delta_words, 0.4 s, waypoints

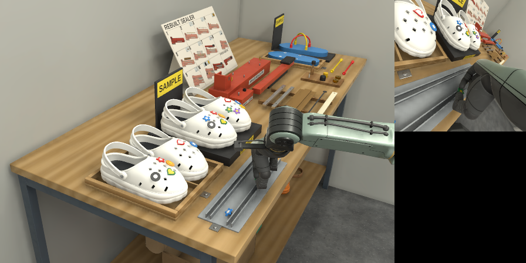R 178 644 928, 0 100 0, -1 0 100, 5, tips 23 37 128, 24 69 130, 8 53 80, -14 50 72. Base. Camera 644, 1 47 88, 100 -2 0

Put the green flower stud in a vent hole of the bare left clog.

R left 1 down 2 tipaway 0 close 3t500502499i501497499m500500500r500500500
